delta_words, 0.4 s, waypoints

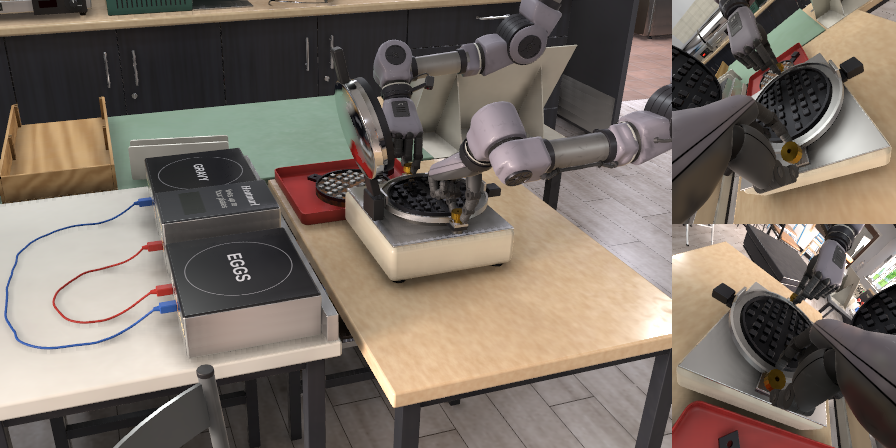R 151 617 1499, 0 100 -1, 17 -1 -99, 14, tips 13 25 124, 22 65 125, 5 43 68, -11 40 60, -27 38 54. L 223 617 1274, 1 100 0, 51 0 -86, 16, tips 14 -25 124, 22 -69 125, 5 -45 63, -12 -43 55, -28 -40 51. Base. Camera 747, 0 45 89, 100 0 0

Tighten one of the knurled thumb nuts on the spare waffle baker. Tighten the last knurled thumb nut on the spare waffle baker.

R right 1 away 1 cw 2 close 14t503514497i499489497m500500503r500500503l500500503 L right 2 near 2 ccw 44 close 4t501496501i500500500m500501512r500503511l501503509 B500500500
